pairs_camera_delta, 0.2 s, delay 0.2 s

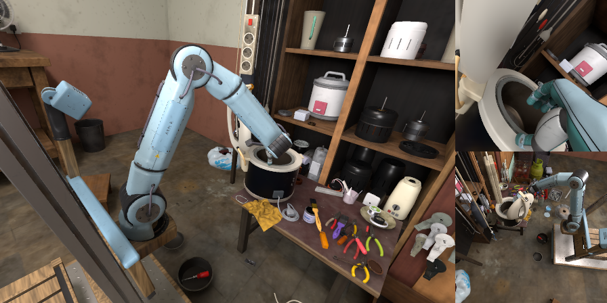R 191 23 984, 5 65 76, 20 -75 63, 52, tips 15 13 124, 21 80 126, 4 81 126, -12 80 122, -27 83 110. Camera 1078, 7 -88 -46

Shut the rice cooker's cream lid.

position x=+9 y=-47 z=-29 rotation rx=-0.1 ry=+2.1 rz=-2.9 grip=+2 thumb thumb_x=+0 thumb_y=-1 thumb_z=+0 index index_x=+0 index_y=+1 index_z=+0 middle middle_x=+0 middle_y=+1 middle_z=+0 ring ring_x=+0 ring_y=+1 ring_z=+0 little little_x=+0 little_y=+1 little_z=+0
